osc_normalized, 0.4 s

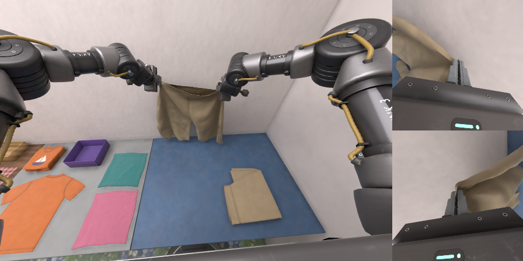R 767 -198 478, 81 -11 -58, -57 8 -82, 3. L 817 148 514, 81 -12 -58, 57 -8 82, 3. Base. Camera 132 -6 837, 70 -5 -72, -7 -100 0

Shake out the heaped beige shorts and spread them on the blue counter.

[-0.001, -0.001, -0.011, 0.000, 0.000, 0.000, 1.00, -0.003, -0.002, -0.014, 0.000, 0.000, 0.000, 0.99, 0.000, 0.000, 0.000]
